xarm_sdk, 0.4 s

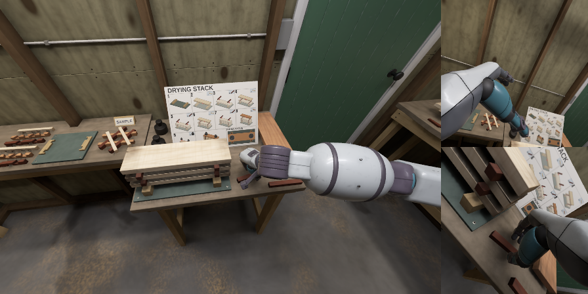R 566 -183 897, 8 -26 -96, 95 31 0, 36, tips 21 30 153, 30 87 155, 6 86 154. L 491 442 1440, 44 -73 -52, -90 -36 -26, 119, tips 21 14 152, 30 -130 154, 6 -130 154. Base. Camera 183 -9 1467, 68 -7 -73, -11 -99 0
right.set_servo_cartesian([566.1, -183.3, 896.7, -180.0, 15.6, 107.8])
right.set_gripper_position(255)
right.move_thumb(21.3, 30.4, 152.9)
right.move_index(29.7, 87.3, 154.6)
right.move_middle(5.8, 85.8, 154.3)
left.set_servo_cartesian([491.1, 441.7, 1440.1, -153.0, -54.7, -90.8])
left.set_gripper_position(850)
left.move_thumb(21.4, 13.5, 151.9)
left.move_index(29.9, -129.6, 153.6)
left.move_middle(5.8, -130.1, 154.5)
base.move(0.0, 0.0, 0.0)

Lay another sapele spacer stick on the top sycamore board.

right.set_servo_cartesian([566.2, -182.9, 882.6, -180.1, 15.6, 107.8])
right.set_gripper_position(177)
right.move_thumb(21.3, 34.6, 152.9)
right.move_index(29.7, 80.9, 154.4)
right.move_middle(5.9, 77.5, 154.2)
left.set_servo_cartesian([491.0, 441.7, 1440.2, -153.0, -54.7, -90.8])
left.move_index(29.9, -129.5, 153.6)
left.move_middle(5.8, -130.0, 154.5)
base.move(0.1, -0.2, 0.0)
